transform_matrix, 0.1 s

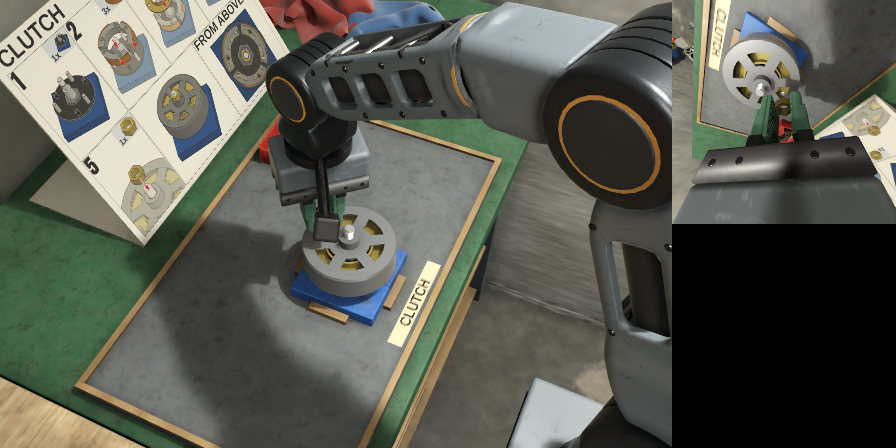R 455 -137 148, 1 0 -100, 75 67 1, 18. Base. Camera 180 355 822, 29 -56 -78, -90 -44 -2
matrix: -0.667 0.745 0.010 0.455 0.745 0.667 -0.002 -0.137 -0.008 0.006 -1.000 0.148; gripper: 0.018
base: 0.000 0.000 0.000

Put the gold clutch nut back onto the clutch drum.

matrix: -0.802 0.597 0.007 0.431 0.597 0.802 -0.008 -0.151 -0.011 -0.002 -1.000 0.139; gripper: 0.000
